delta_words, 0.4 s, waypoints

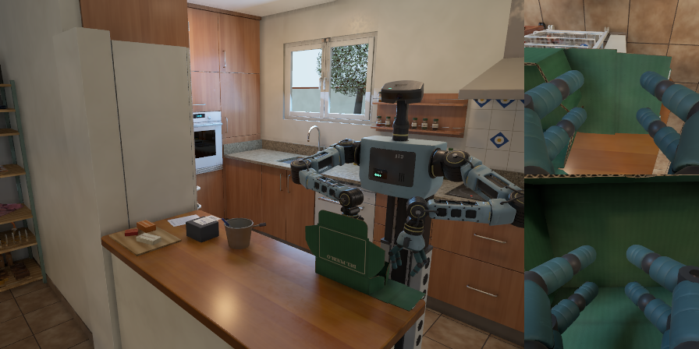R 321 602 1231, 0 100 1, 71 1 -71, 24, tips 18 -20 131, 19 20 131, -19 20 131, -19 -20 131. L 499 603 1126, -7 100 4, 71 7 -70, 45, tips 18 31 131, 19 -31 131, -19 -31 131, -19 31 131. Base. Camera 1627, 0 23 97, 100 1 0

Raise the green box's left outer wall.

R right 1 down 76 near 1 tipaway 0 open 1t500501500i500500500m500500501r500500500 L right 35 down 40 away 6 tipaway 3 tipleft 7 open 1t500500500i500500500m500500500r500499500 B500500500
